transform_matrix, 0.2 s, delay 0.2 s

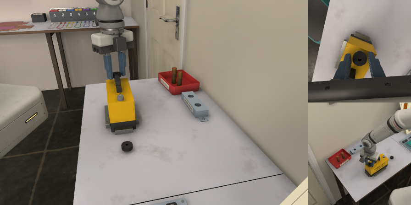R 361 282 936, 0 0 -100, 61 79 -1, 33. Base. Camera 605 -312 1182, -18 86 -49, 98 20 -1
matrix: -0.789 0.614 -0.005 0.361 0.614 0.789 -0.005 0.282 0.001 -0.007 -1.000 0.936; gripper: 0.033
base: 0.000 0.000 0.000

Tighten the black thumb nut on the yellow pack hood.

matrix: -0.990 -0.140 -0.006 0.360 -0.140 0.990 -0.005 0.282 0.007 -0.004 -1.000 0.936
